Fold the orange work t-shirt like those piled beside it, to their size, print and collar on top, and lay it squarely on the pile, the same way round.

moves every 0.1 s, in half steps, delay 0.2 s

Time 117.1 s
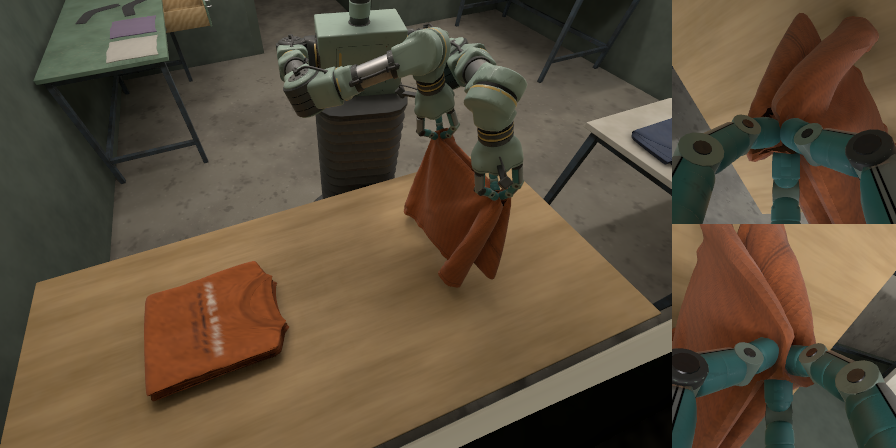C553 R563633425535593514586463535004t500488645i502504646m487503643e480606429 L585632371534594492413528458003t500506645i506494647m488494643e567597443

hold
hold
hold
hold
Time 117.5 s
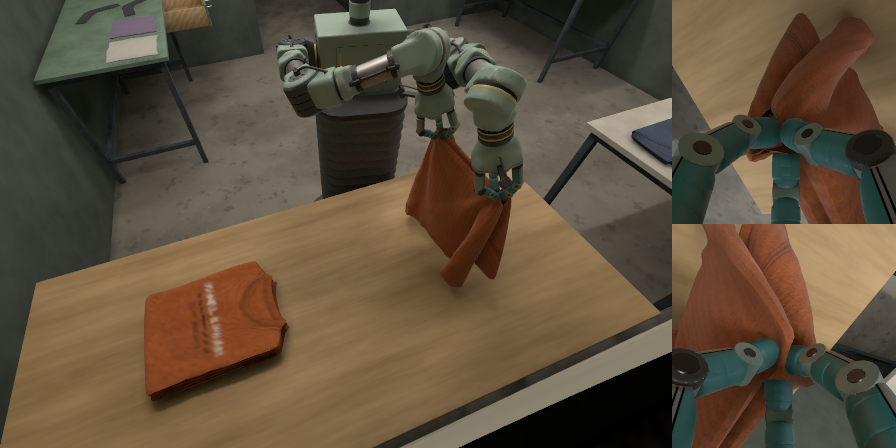C553 R563633425535593514586463535004t500488645i502504646m487503643e480606429 L585632371534594492413528458003t500506645i506494647m488494643e567597443

hold
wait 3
R497500505 L498500509
R496500509 L497500511502500501500
R495500514 L496500516505500503500
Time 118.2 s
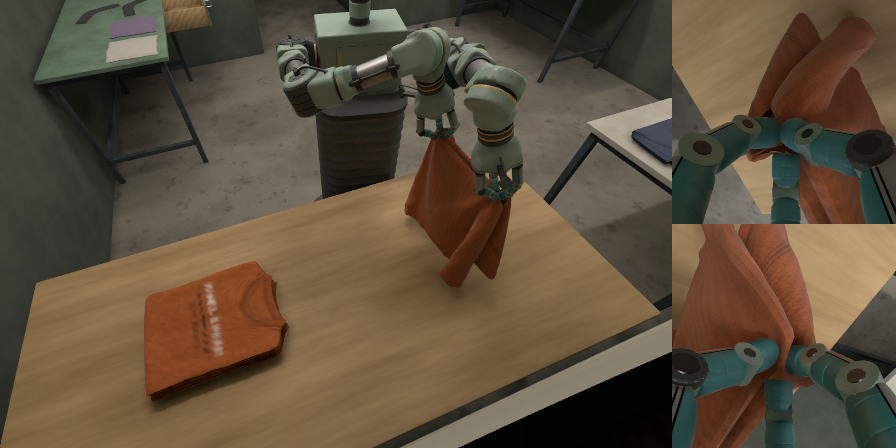C553 R563633425535593514586463535004t500488645i502504646m487503643e480606429 L585632371534594492413528458003t500506645i506494646m488495643e567597443

R492502518 L493500520508500506500
R490502525500500498500 L492500527510500508500
R489502530501500498500 L489500532513502509500
R486500534 L487500538515502511500
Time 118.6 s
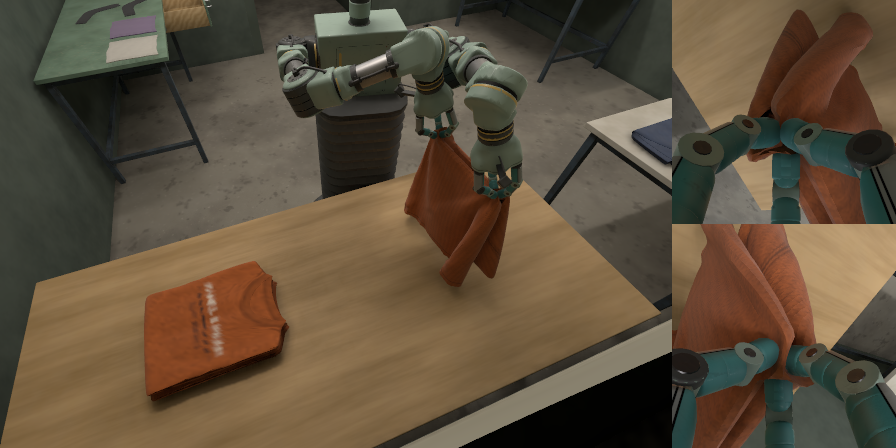C553 R563633426535593514586463535004t500488645i502504646m487503643e479606429 L584632372533594494413528459003t500506645i506494646m488495643e567597443

R485502539501500498500 L486500543517502512500
R484502541501500498500 L485500547518500514500
R482502544501500498500 L483500548520500516500
R481502546501500498500 L484500549520500516500
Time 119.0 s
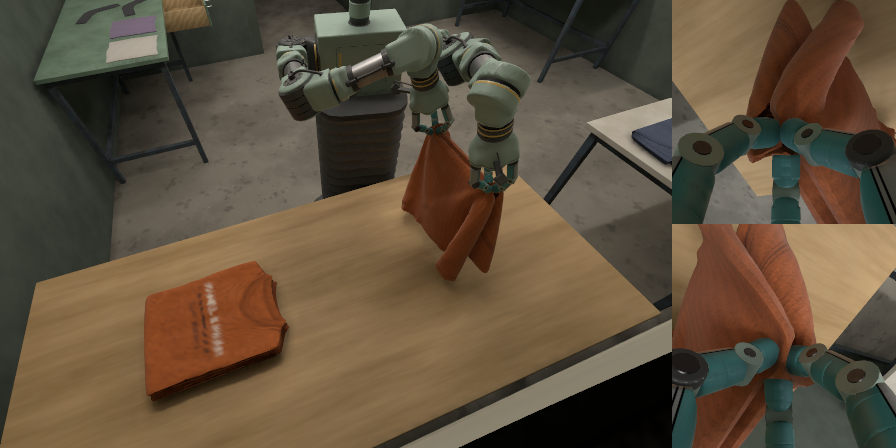C553 R561633430536592514586461535004t500488645i502504646m487503643e477608428 L583632376528596501411526462003t500506645i506494647m488495643e570594444

R479502549501500498500 L482502552523500517500
R479502549503500497500 L483500554523500517500
R480502550 L483500554523500517500
R481502548503500497500 L482500552523498517500
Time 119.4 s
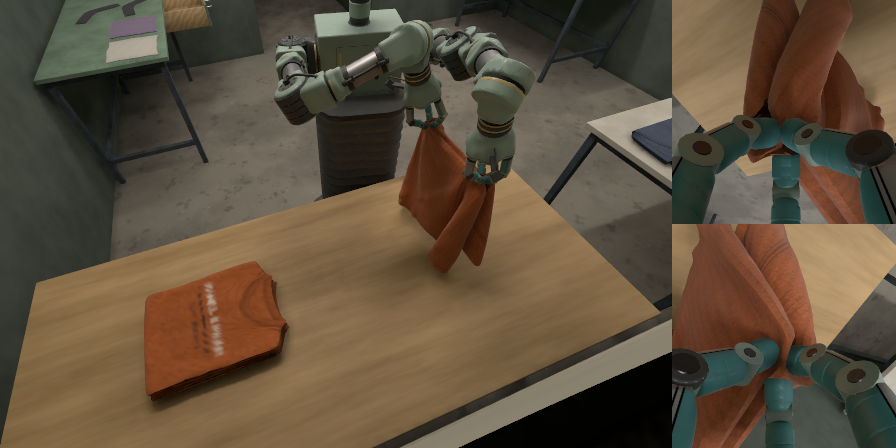C553 R558633437537592514585460534004t500488645i502504646m487503643e474610427 L580632383520597511409523464003t500506645i506493647m488495643e573592445

R481502548 L482500550523498517500
R483500546501500498500 L481502548522498515500
R482502544501500498500 L483502546520498516500
R483502539 L485502545518498514500
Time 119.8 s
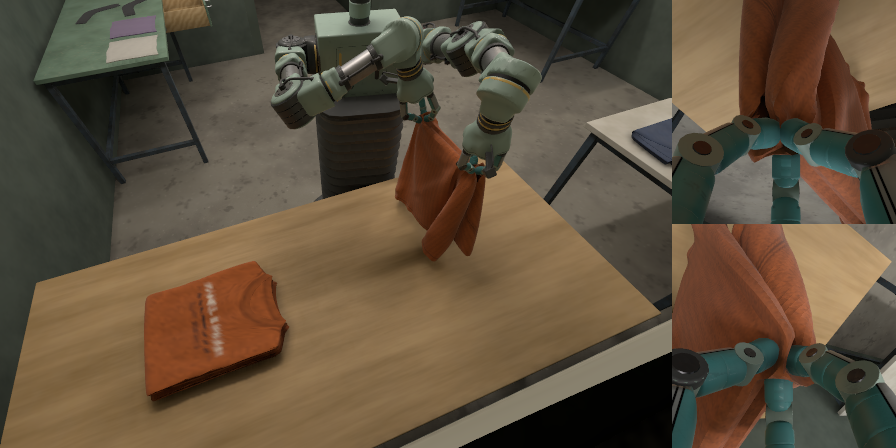C553 R556633444539591516584458534004t500488645i502504646m487503643e472612427 L577632391511597523408519467003t500506645i506493647m488495643e576590446

R485502537501500498500 L487500540517498512500
R487500532 L488500536515500511500
R488500528 L491500529513500509500
R491500521 L491502523
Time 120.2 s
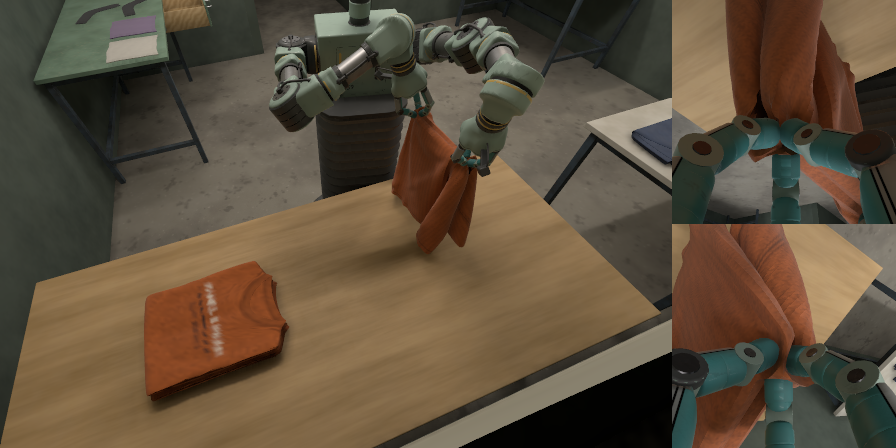C553 R553633450540590516584457533004t500488645i502504646m487503643e470614426 L574632397504594533407515467003t500505645i506493647m488495643e580589447

L494502518505500505500
R496502509
R498502507500498498500 L498502509502500501500
hold
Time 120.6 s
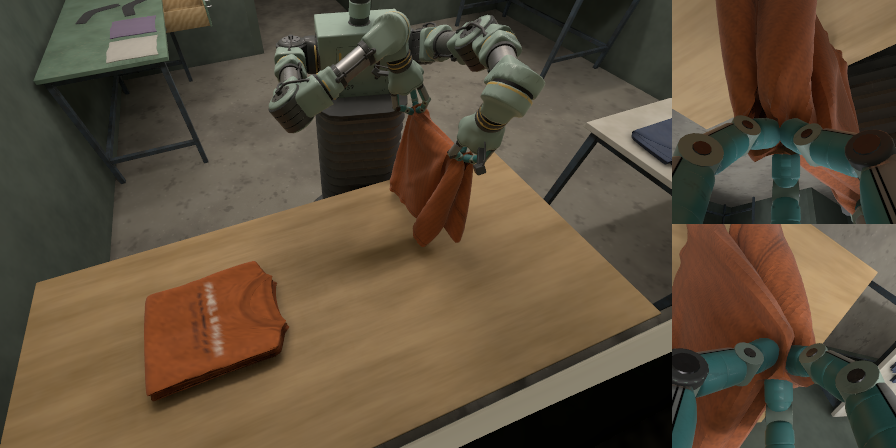C553 R552633454540590516584457533004t500488645i502504646m487503643e470615426 L573632401500592538406513468003t500505645i506493647m488495643e581588448

hold
R500500502500500500500
R500500502
L499500504
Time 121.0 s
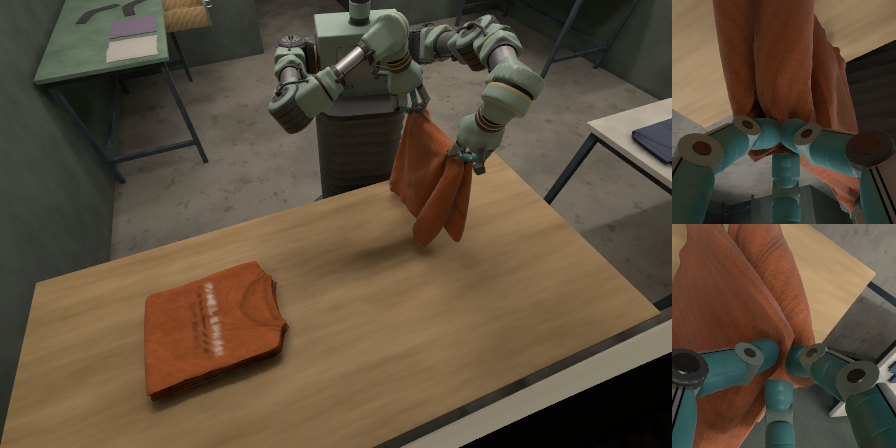C553 R551633454541590516583456534004t500488645i502504646m487503643e470615426 L573632401499592539406513468003t500505645i506493647m488494643e581588448

hold
hold
hold
hold
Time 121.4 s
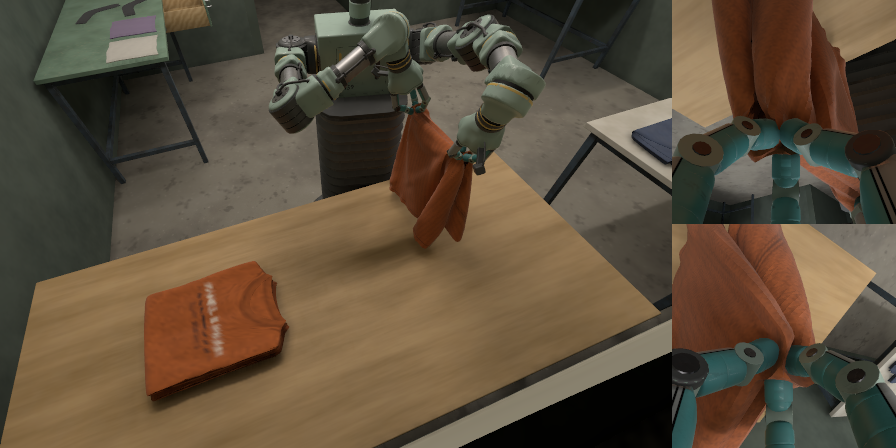C553 R552633454541590516583456534004t500488645i502504646m487503643e470615426 L573632401499592540406513468003t500505645i506493646m488494643e581588448

hold
L500502506
R499500504 L500502508
hold
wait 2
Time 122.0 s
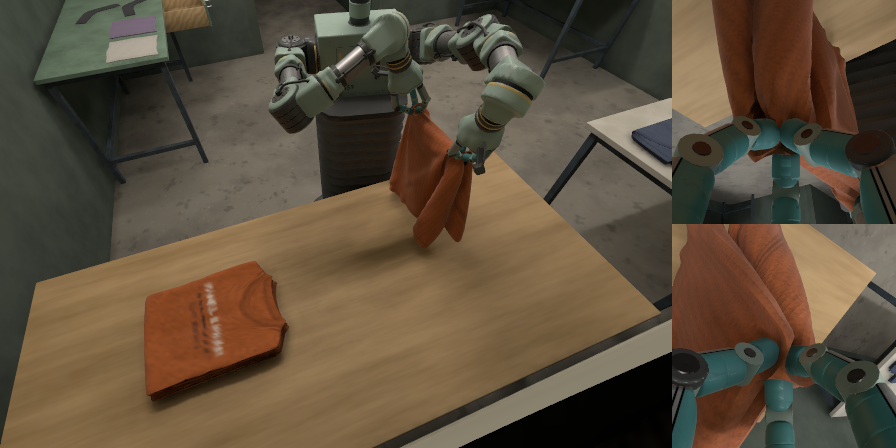C553 R552633454541590516583456534004t500488645i502504646m487503643e470615426 L573632402499592540406513469003t500505645i506493647m488494643e582588448

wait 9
R501502504
R503502505 L501502506 B500498500
R505502505 L506502507 B501497500
R508500506 L508500508 B501496500
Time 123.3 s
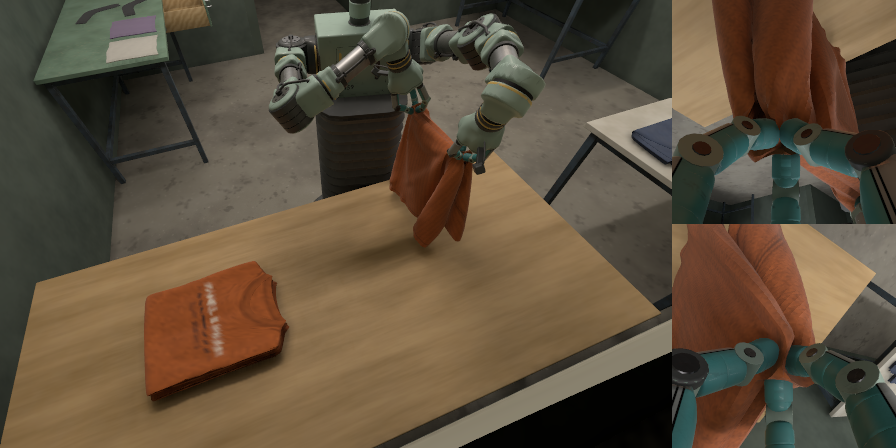C553 R552633454541590516583456534004t500488645i502504646m487503643e470615426 L573632402499592539406513468003t500505645i506493647m488494643e582588448

R510500506 L511500510 B502495500
R515500509 L515500511 B502493500
R517500510 L517500510 B502492500
R519500512 L517500512 B502491500
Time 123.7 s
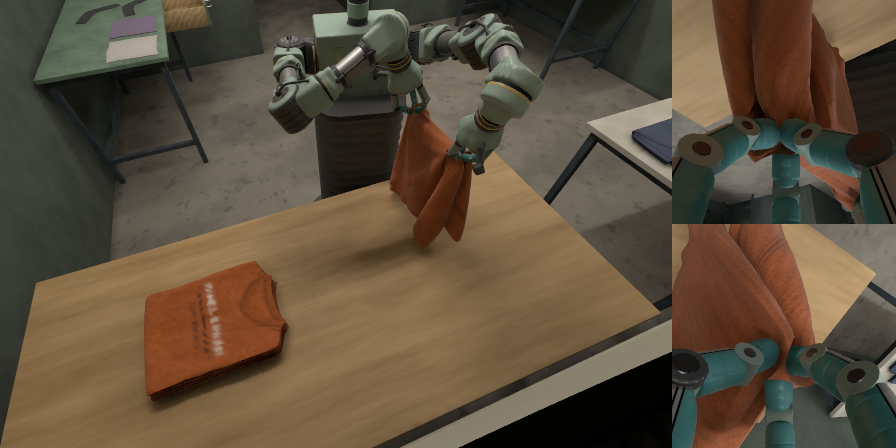C553 R551633454540590516583456534004t500488645i502504646m487503643e470615426 L573632402499592540406513468003t500505645i506493647m488494643e583587448

R522500513 L522500515 B502491500
R526500512 L526502514 B503490500
R528500514 L529502516 B503488500
R531500515 L531500515 B503487500
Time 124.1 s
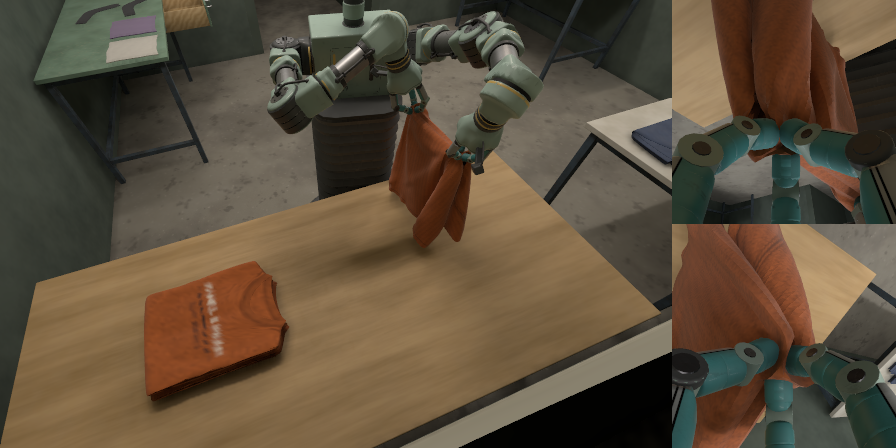C553 R551633454540590516583456534004t500488645i502504646m487503643e470614425 L572632402499592540406513468003t500505645i506493647m488494643e583586448

R531500515 L529500517 B503487500
R533500518 L533500518 B504486500
R537502517 L538502519 B504485500
R537502517 L538502519 B504485500
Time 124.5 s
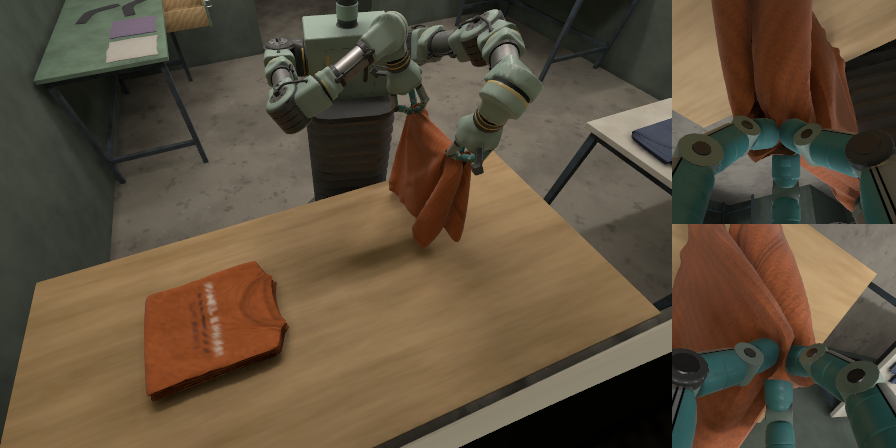C553 R551633454540590516583456534004t500488645i502504646m487503643e469613424 L572632402499592539406513469003t500505645i506493647m488494643e583585448

R537500517 L538500519 B504485500
R540500521 L540498521 B504484500
R542500520e540502513 L540500521 B504484500
R540500521500500498500e543504514 L540500521 B505484500
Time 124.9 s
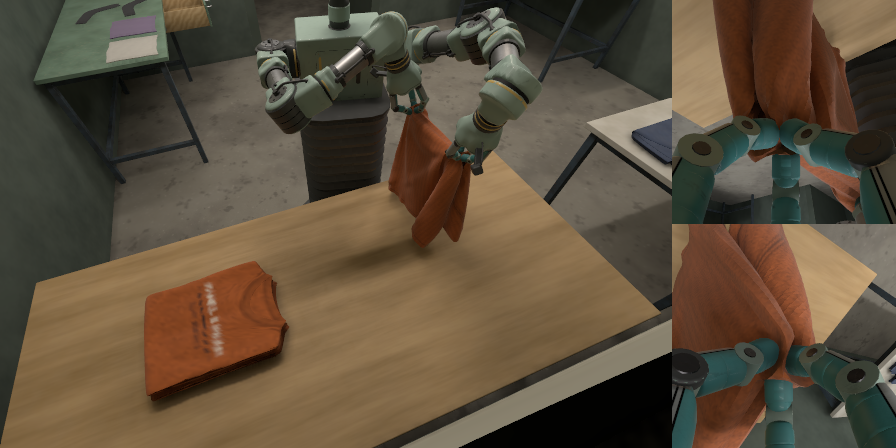C553 R551633454540590516584456534004t500488645i502504646m487503643e469613423 L572632402499592539406513469003t500505645i506493647m488494643e583584448

R542500518 L542502520 B505483500
R542500518 L542502518 B504483500
R542500518 L540500521 B504483500
R541500523 L541498523 B504483500
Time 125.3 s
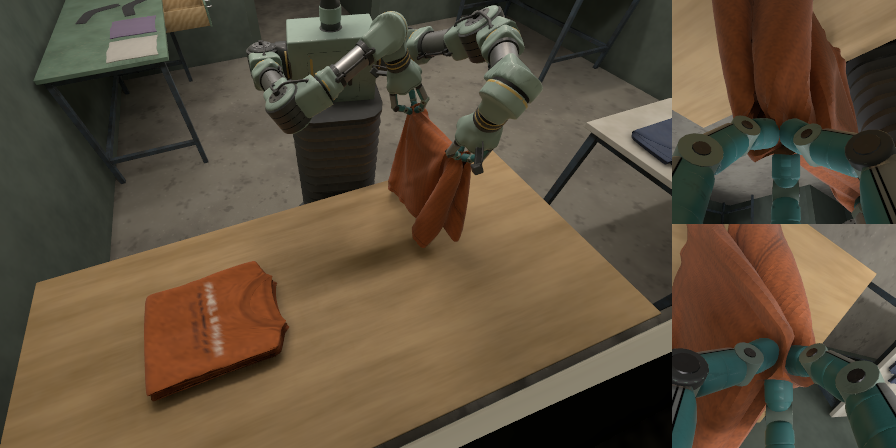C553 R551633454541590516583456534004t500488645i502504646m487503643e469613422 L572632402499592539406513468003t500505645i506493647m488495643e581584448

R542502520 L542500520 B504484500
R540502519 L540500519 B504484500
R540500519 L540500519 B505484500
R537500517 L538500519 B504485500
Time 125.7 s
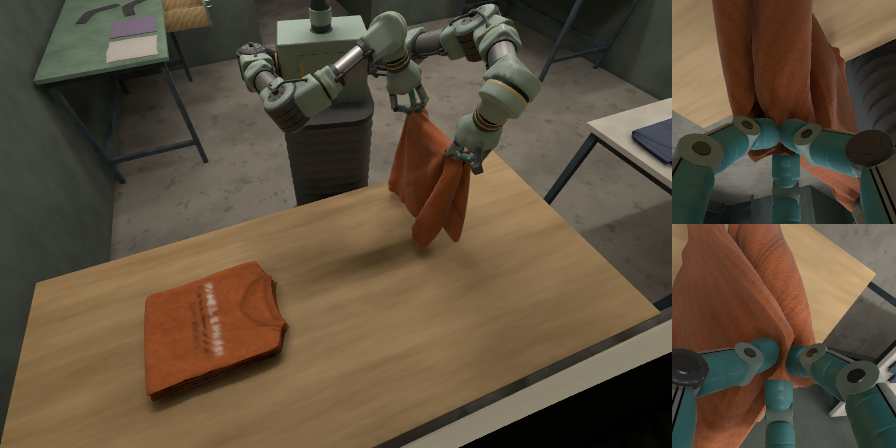C553 R551633454541590516583456534004t500488645i502504646m487503643e468612423 L572632402499592539406513468003t500505645i506493647m488495643e579583449

R535500518 L535500518 B504486500
R535500518 L536500520 B504486500
R533500518 L535500518 B504486500
R531500515 L531500515 B503487500
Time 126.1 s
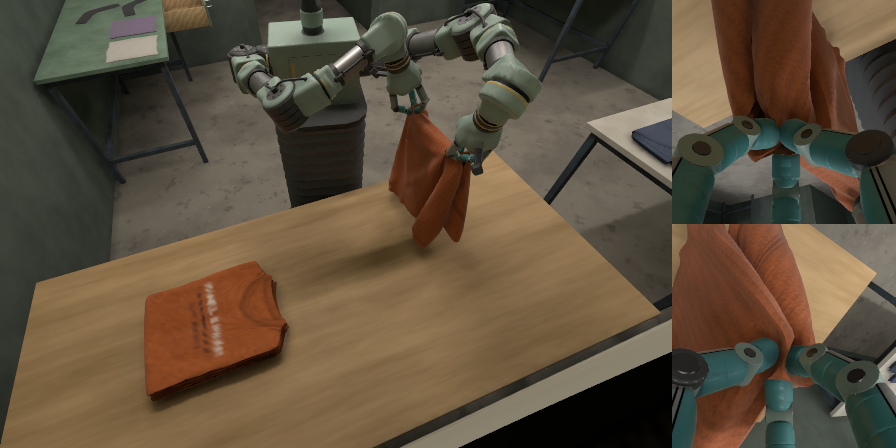C553 R551633454541590516583456533004t500488645i502504646m487503643e468611423 L572632402499592539406513468003t500505645i506493647m488495643e577582449

R529500516 L528500514 B503489500
R527500516 L526500514 B503490500
R526500514 L526500514 B502490500
R523500511 L524500513 B502491500
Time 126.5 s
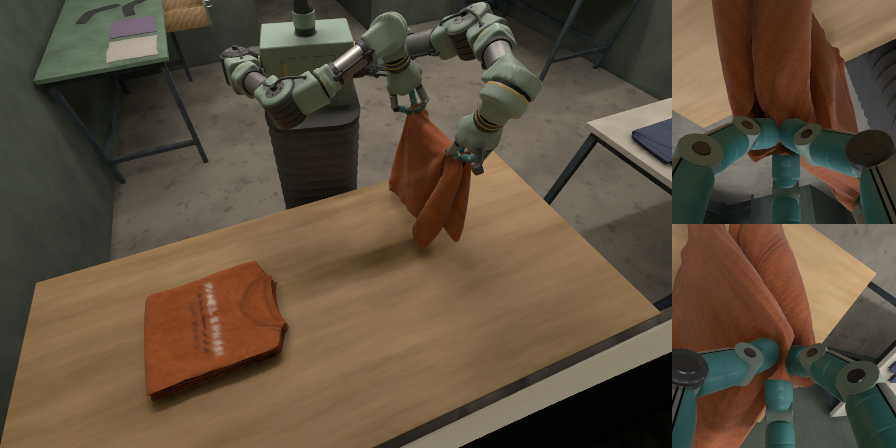C553 R551633454541590516583456534004t500488645i502504646m487503643e467610424 L572632402499592540406513468003t500505645i506493647m488494643e575582449

R517500510 L517498512 B502492500
R515500509e511486510 L515500511 B502493500
R514502507e504478507 L512502507 B501495500
R510500508e501476506 L510500508 B501496500
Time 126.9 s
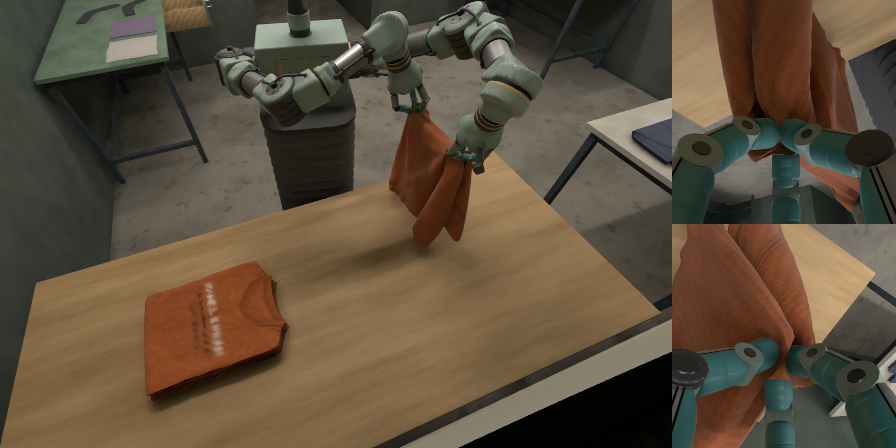C553 R551633454541590516583456534004t500488645i502504646m487503643e467609425 L573632402499592539406513468003t500505645i506493647m488494643e573582449

R508500508e499480504 B501497500
L503500505
hold
L501500504
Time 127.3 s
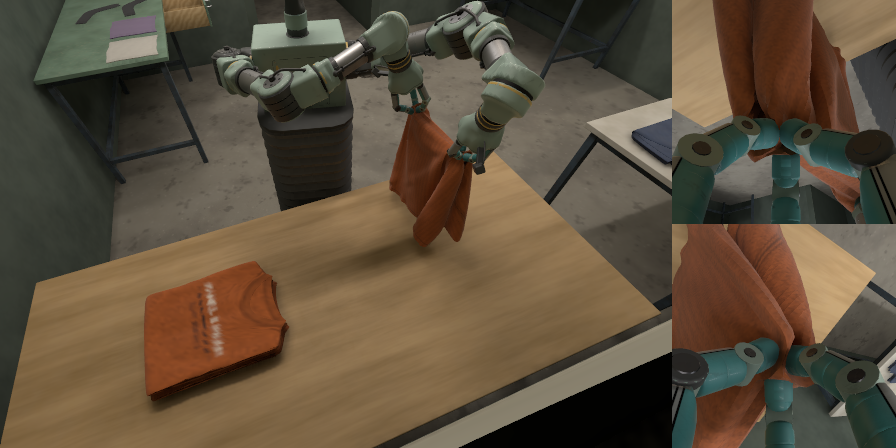C553 R552633455541590516583456534004t500488645i502504646m487503643e466606425 L573632402499592539406513468003t500505645i506493647m488494643e572582449

R499500502
hold
hold
hold
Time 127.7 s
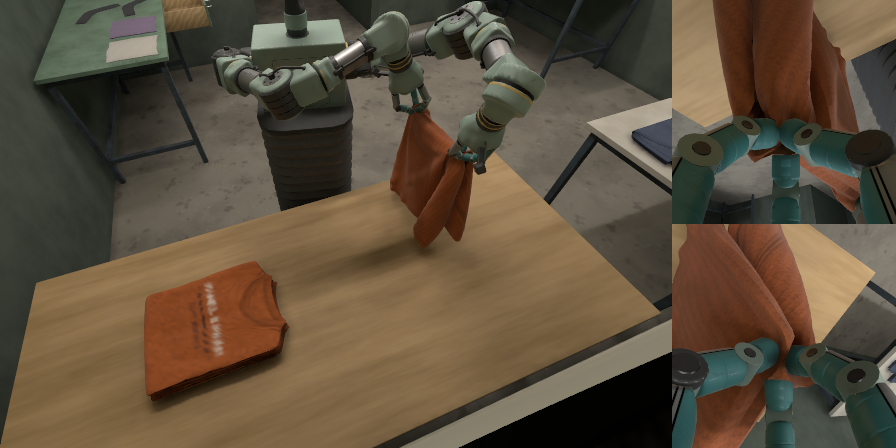C553 R552633455541590516583456534004t500488645i502504646m487503643e465605425 L574632402499592539406513468003t500505645i506493647m488494643e572582449

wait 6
R494506501 L494508500
R492512500501500498500 L493516498500500498500
R489520497 L488524495499500496500
R486524493501500496500 L487530491499500494500
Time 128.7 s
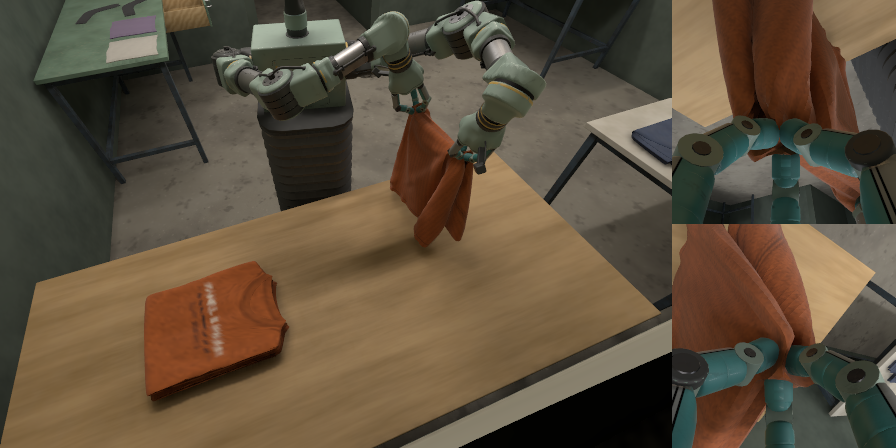C553 R552634455541590516583456534004t500488645i502504646m487503643e465605425 L573632402499592539406513468003t500505645i506493647m488494643e572582449

R484528492501500496500 L483534488497502495500
R481530490 L480534486497502495500
R476530487501500496500 L477534483496502493500
R473532484 L473534482496502493500
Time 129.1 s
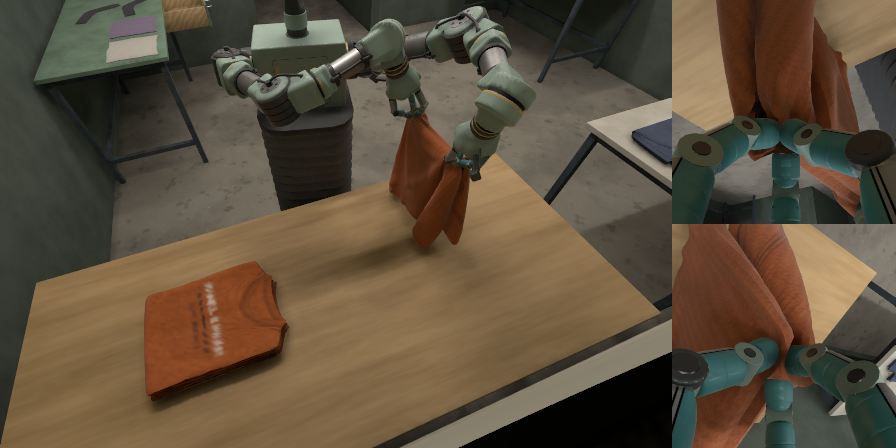C553 R551637453542589517583454533004t500488645i502504646m487503643e463609423 L572636401501592539406515469003t500505645i506493647m488494643e573584448

R468530479503500495500 L467532477496502491500
R466530478 L463532476494502491500
R460530473 L460530473494502491500
R458532471501500498500 L458530471493502489500
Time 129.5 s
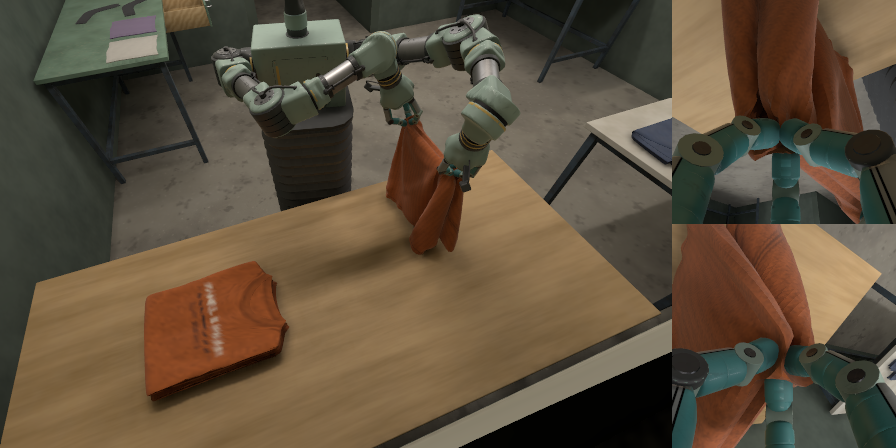C553 R547642451544588517582452533004t500488645i502504646m487503643e459614419 L569642398505593537407518469003t500505645i506493647m488494643e572587446

R455532470501500498500 L455528470491502490500
R453532469 L453530470492502492500
R455534470 L453532470492500492500
R456536472 L454534474492500494500
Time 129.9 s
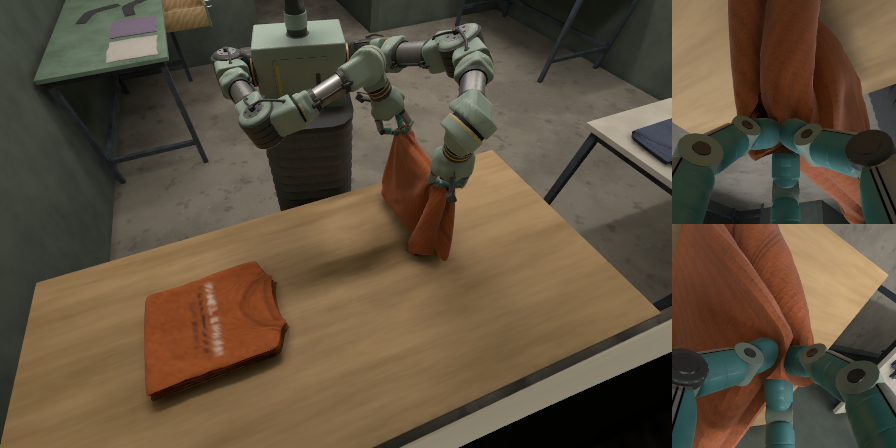C553 R541646446546587518581451532004t500488645i502504646m487503643e452619415 L563647393511593534407522470003t500505645i506493647m488494643e569590442

R458538473 L457536476490500494500
R459538475 L459536475491500496500
R459538477 L459538477491500496500
R462538479 L461538477493502496500
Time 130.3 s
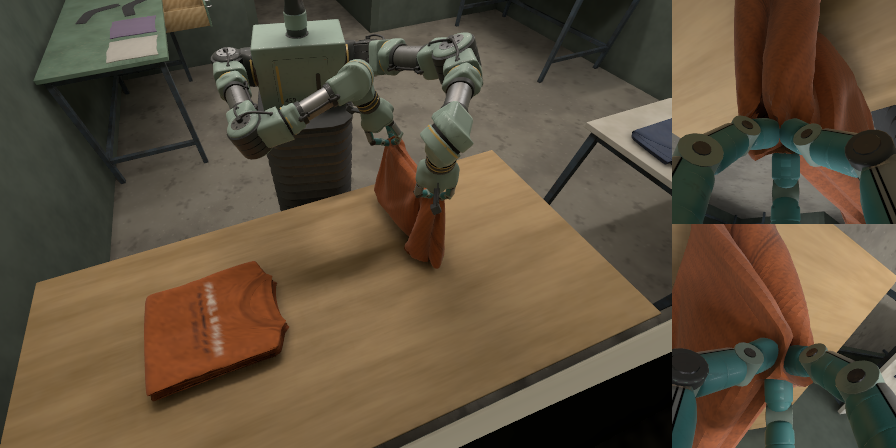C553 R535652441546587519581450532004t500488645i502504646m487503643e444624412 L556652388514594530408524469003t500505645i506493647m488494643e566593438

R462538479 L464538480493502496500
R464536480 L465536482493500496500
R467536482 L467534484493500496500
R469534485 L469534485493500496500
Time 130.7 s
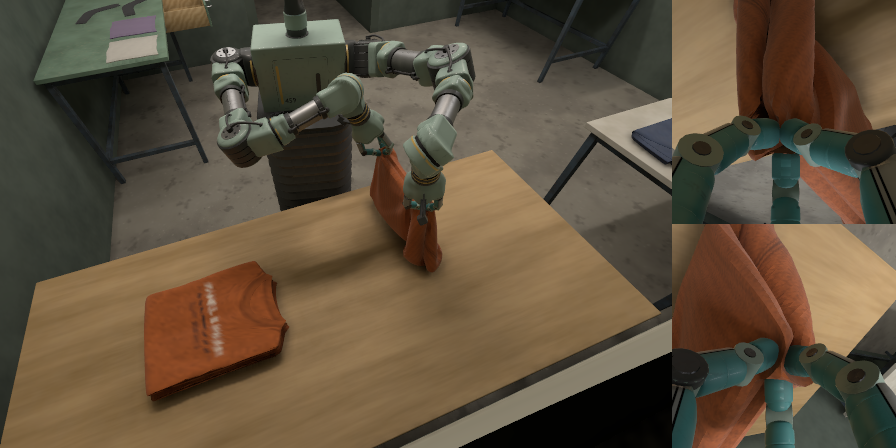C553 R529658437546587519581450532004t500488645i502504646m487503643e437629410 L550658384517595526408525468003t500505645i506493647m488494643e563597435

R472532486 L472532486
R474530488 L474530488495500497500
R479526491 L477524489496500499500
R482522492 L482522492496500499500
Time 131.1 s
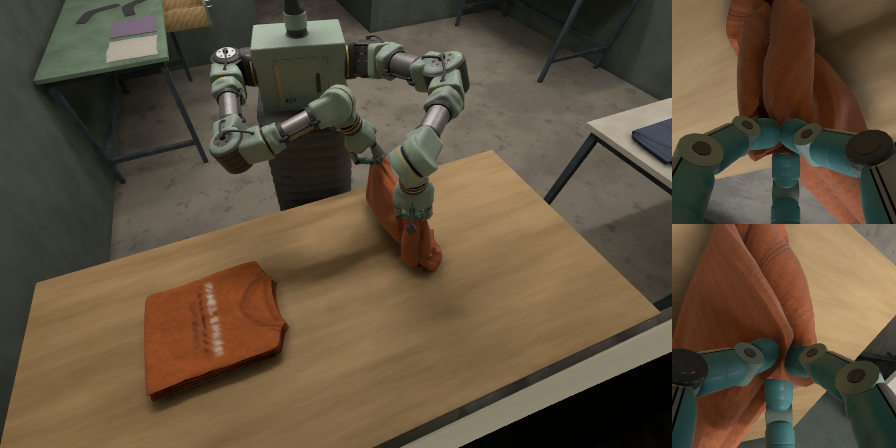C553 R524663434546587519581450532004t500488645i502504646m487503643e432633408 L546663381519596523409526467003t500505645i506493647m488494643e561601433

hold
R492508500
R496504501 L496502501
hold
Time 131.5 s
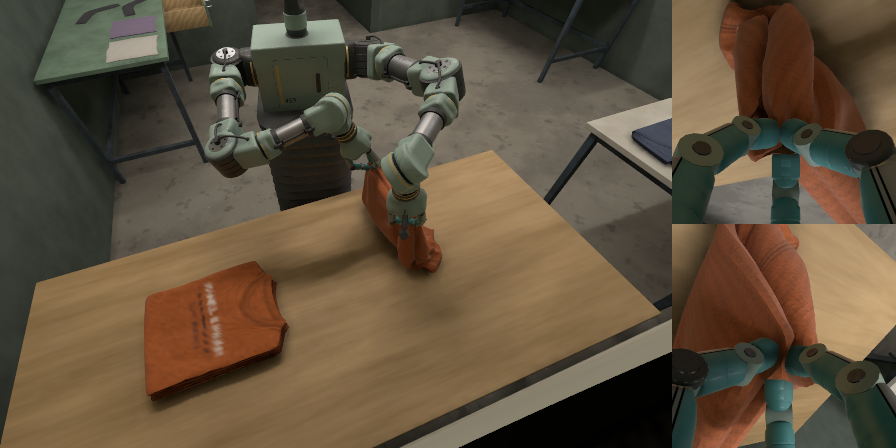C553 R521667432546587519581450532004t500488645i502504646m487503643e428635408 L543667379519596521409526467003t500505645i506493647m488494643e559603431

hold
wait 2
R499500502500500498500
L498500500
hold
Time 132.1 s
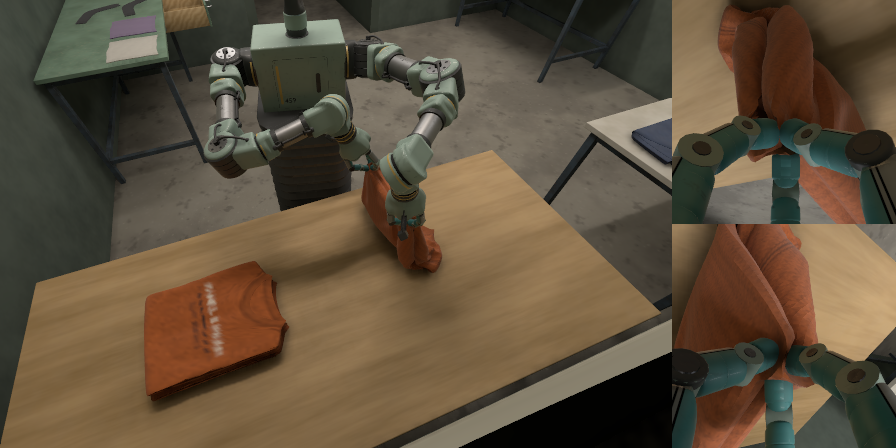C553 R521667432546587519581450532004t500488645i502504646m487503643e428636408 L542667379519596521409526467003t500505645i506493647m488494643e559603431

hold
hold
R494508500 L494508500498500499500
R489516499 L489514497
R483524496 L484524494495500497500
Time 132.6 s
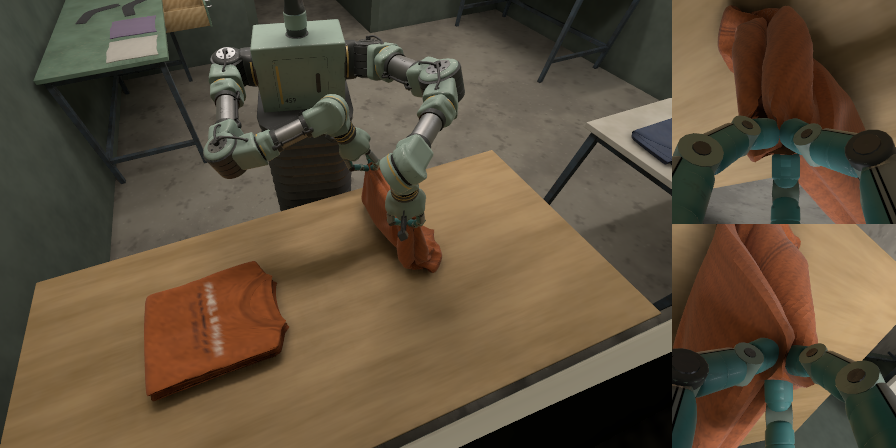C553 R521667432547586519580450532004t500488645i502504646m487503643e428636408 L542667379519596521409526467003t500505645i506493647m488494643e559603431

R478530493 L480528493495500497500
R475534492 L475534492493500498500
R473538490 L473536492493500498500
R470540489500500502500 L471540491493500498500
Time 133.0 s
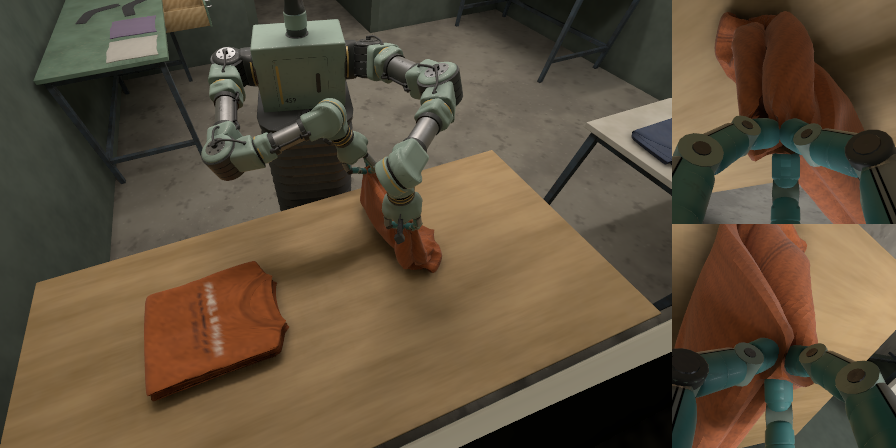C553 R519670431547587519580450532004t500488645i502504646m487503643e425638408 L540670378520596519409526466003t500505645i506493647m488494643e558605430

R468544489 L468544489491500496500
R464546488 L464546488491500496500e479538483
R462548487499500502500 L462548487491500496500e480544484
R459550485 L459550485491500496500e476542485
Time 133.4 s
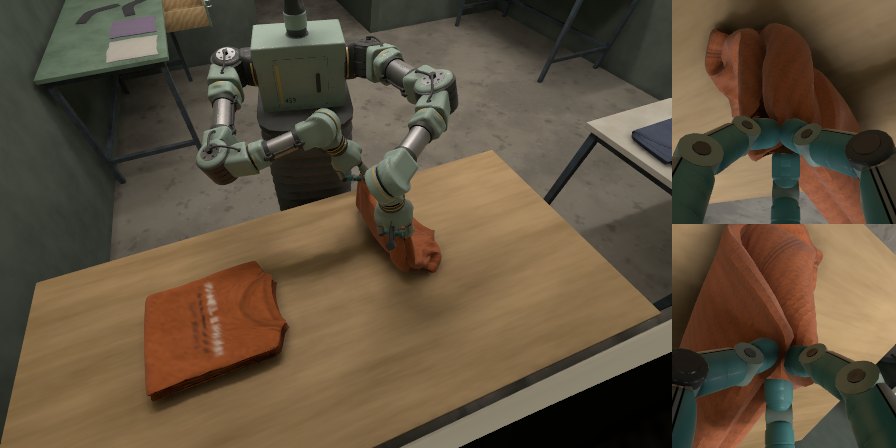C553 R515676429546587519581450532004t500488645i502504646m487503643e421642408 L536676376522596516410526465003t500505645i506493647m488494643e556609428

R459552484 L459552485489500497500
R457554484499500502500 L457552484489500497500
R455554485 L455552485488500495500
R452552483 L455552485488500495500
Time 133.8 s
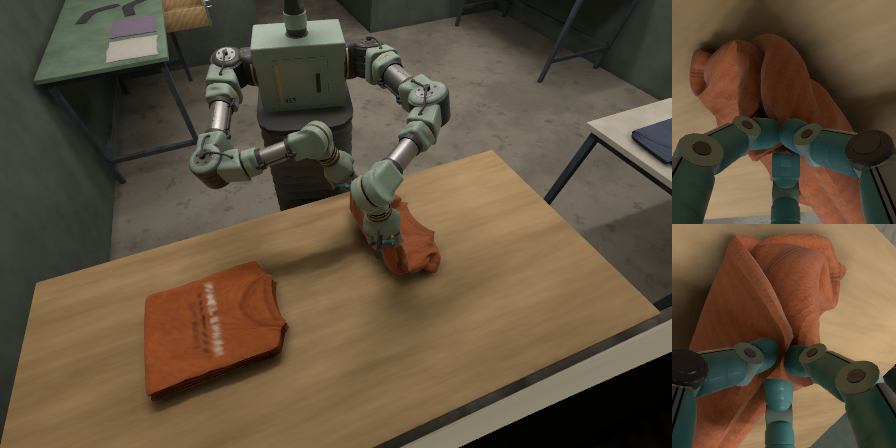C553 R509684427545587518581451532004t500488645i502504646m487503643e414646409 L530684373524596511410526464003t500505645i506493647m488494643e553615426

R452552483499500502500 L453552485486502495500
R452552483 L451554485487500497500
R451552484499500504500 L451552484487502497500
R451552484499500504500 L451552484489500497500
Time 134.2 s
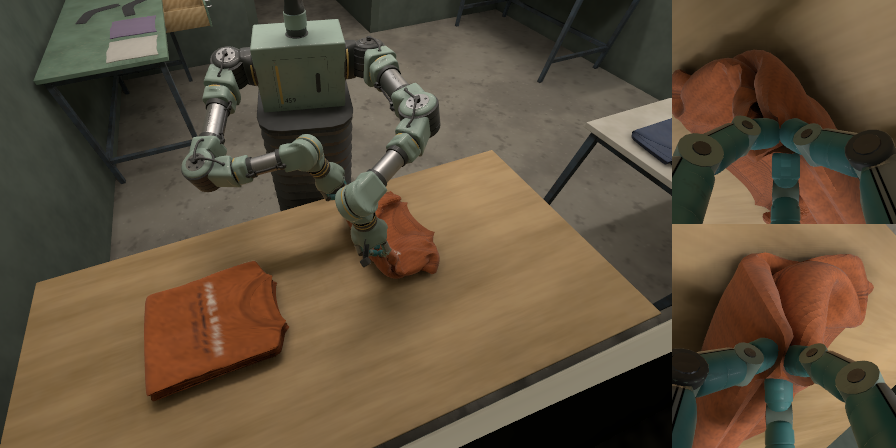C553 R502692424545588518581452533004t500488645i502504646m487503643e406651410 L523692370526596505411526462003t500505645i506493647m488494643e548621424

R450552482497500505500 L451550484487500497500
R450552482498500507500 L451550484487500497500
R452550483498500507500 L451548484487502499500
R452544483 L452546483487502499500
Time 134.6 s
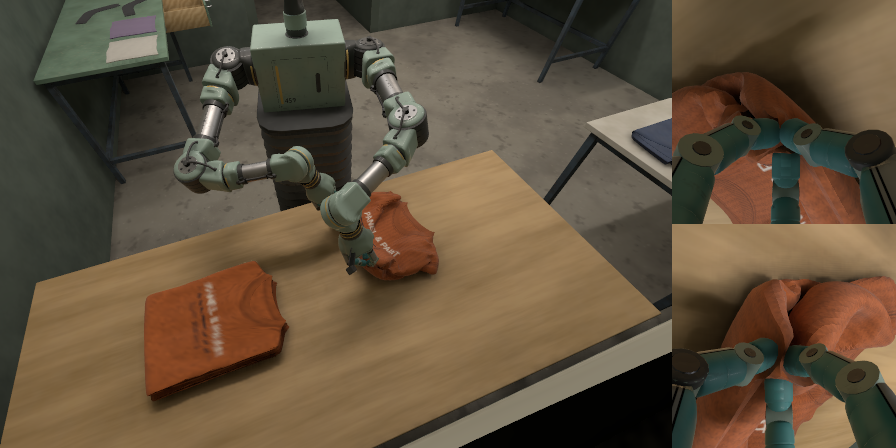C553 R494700421543589517582454533004t500488645i502504646m487503643e399654412 L516700367528596499412526461003t500505645i506493647m488494643e541626422

R453542485499500504500 L453542485487500499500
R455538485 L455538485487500499500
R455534486499500502500 L455532486487500499500
R459528485 L457530486487502499500
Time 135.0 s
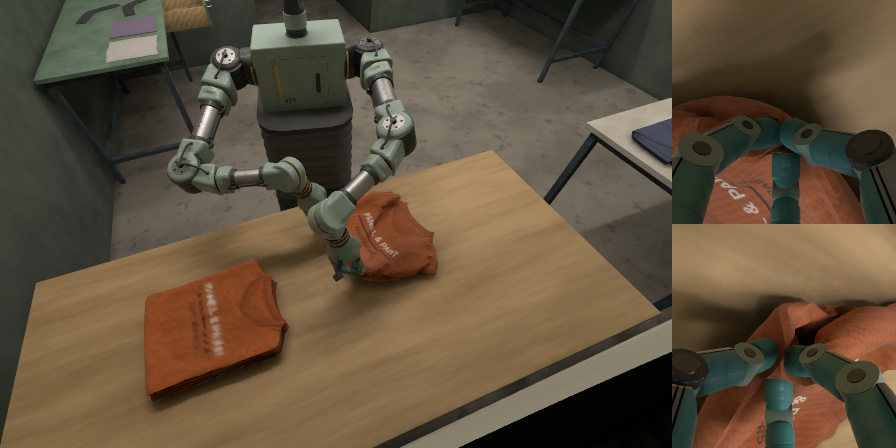C553 R487707418540590516584457534004t500488645i502504646m487503643e393657414 L508707364529595493412524460003t500505645i506493647m488494643e534632421

R459524485 L462526487487502497500
R464522486 L464522488487502497500
R466520488 L467518490487500499500
R471516491 L469514491489500499500
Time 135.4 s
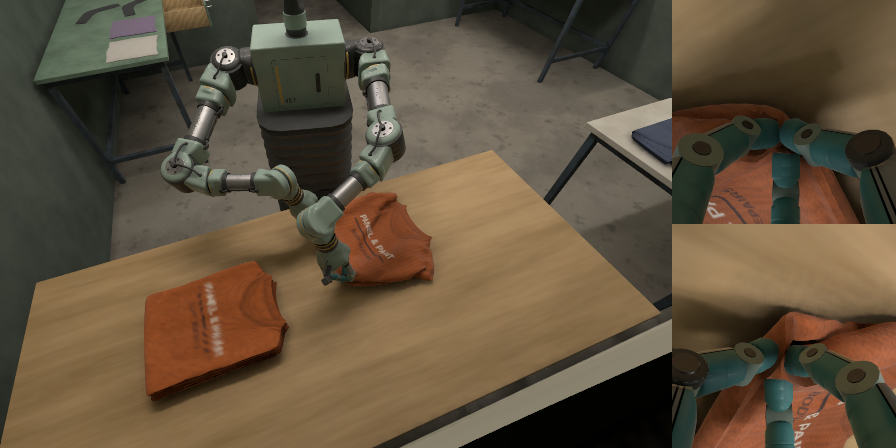C553 R480712415539591516584458534004t500488645i502504646m487503643e388658416 L501712362530595487412522459003t500505645i506493647m488494643e528636420

R475512492 L475512492491500498500
R482508494 L483508496
L491506498
R496502501
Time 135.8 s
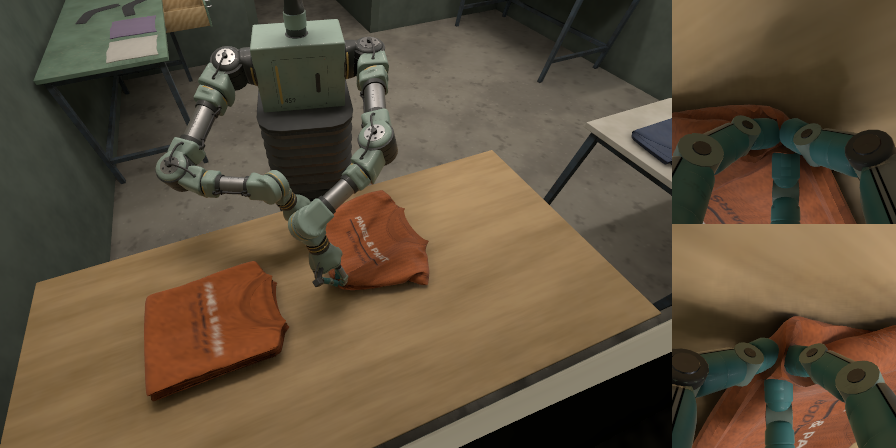C553 R475715413539591516584458534004t500488645i502504646m487503643e383659418 L496715360531593481412520458002t500505645i506493647m488495643e523638421

hold
hold
hold
hold
hold
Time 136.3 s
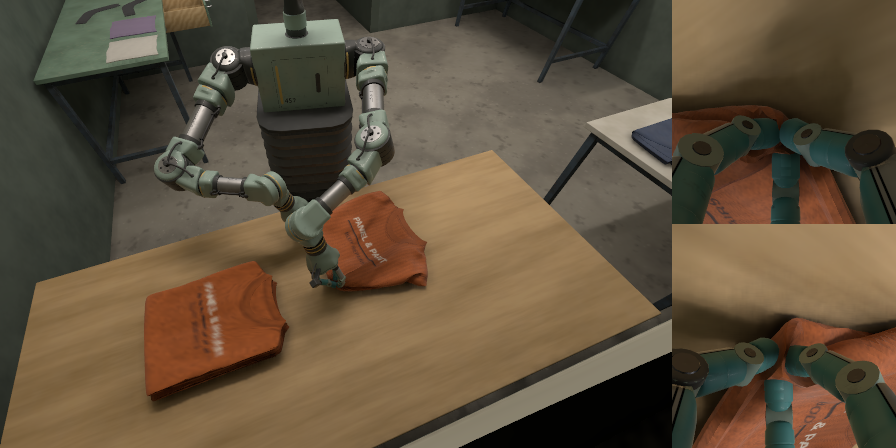C553 R474715413539591516584458534004t500488645i502504646m487503643e382659418 L495715359531593480412520458002t500505645i506493647m488495643e522639421

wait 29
R508496506 L509494504500500502500
R515490509 L516488506504500501500
R524482513500500498500 L525480510506500500500
R531476515501500498500 L530476513509500502500
R535474516 L536472514511500501500
R537470517501500498500 L537470515511498501500
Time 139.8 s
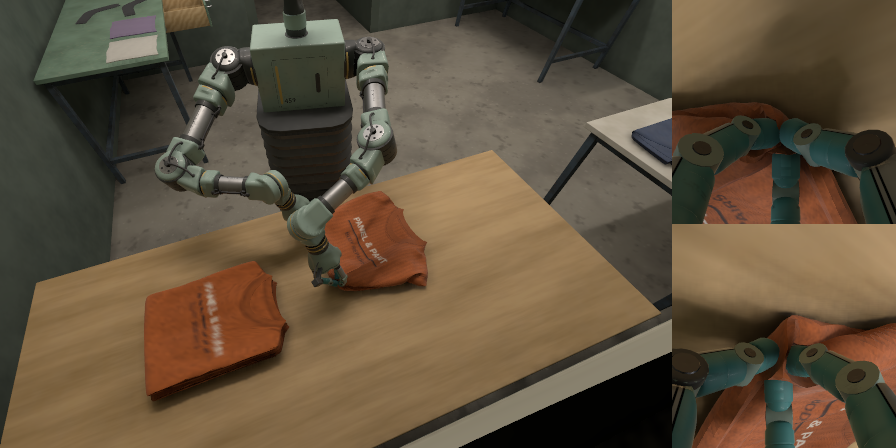C553 R475714413539591516584458534004t500488645i502504646m487503643e383658418 L497714360531593482412521458002t500505645i506493647m488495643e524638420

R540468521 L542466518513498501500
R543464522501498496500 L544464520513498501500
R545460524 L547458521513500503500
R549458525501500496500 L549456523513500503500
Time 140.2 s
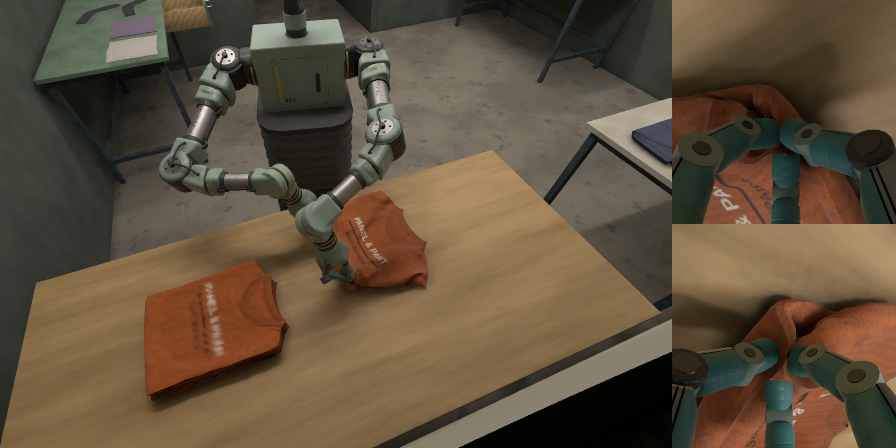C553 R481709416541590516583456533004t500488645i502504646m487503643e388657416 L502709362530595487412522459002t500505645i506493647m488495643e529634420

R551454524 L553452524513500503500
R554452526501500498500 L554452526513500503500
R554448528501500498500 L556448525513500503500
R557446529 L558446527513500503500e550466512
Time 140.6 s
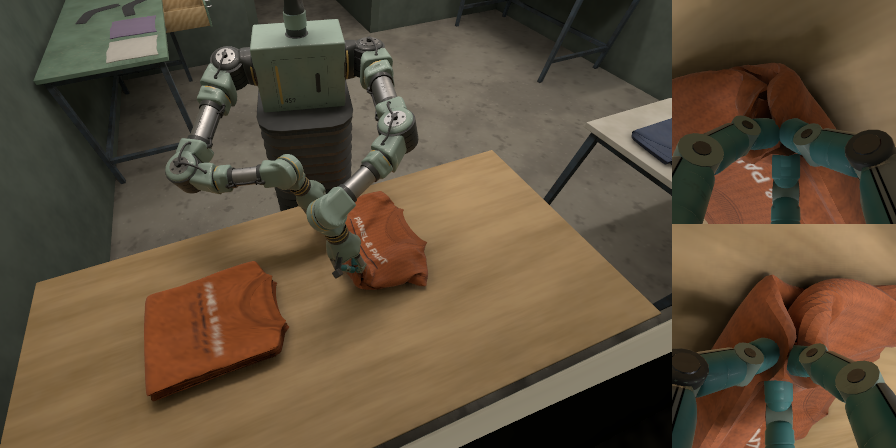C553 R488703419542589517583454533004t500488645i502504646m487503643e394656414 L510703365529596494411524460002t500505645i506493647m488495643e537628421

R557442531501500496500 L558442527513500503500e551464516
R559440531 L559440529511500503500
R560438532501500496500 L561436530511500503500
R560436532 L562434532511500503500
